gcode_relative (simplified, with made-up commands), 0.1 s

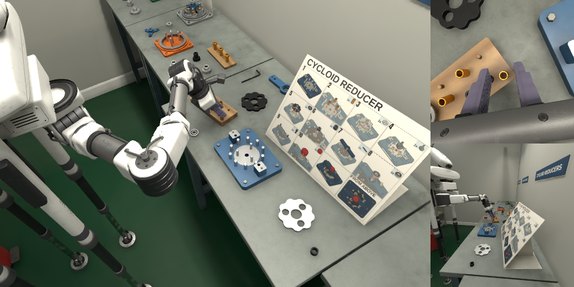R 699 -23 68, 48 -8 -88, -16 -99 0, 31. Base. Camera 411 -754 846, 21 60 -77, 90 -42 -9

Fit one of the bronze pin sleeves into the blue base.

G91 G1 X0.0 Y-0.1 Z-5.2
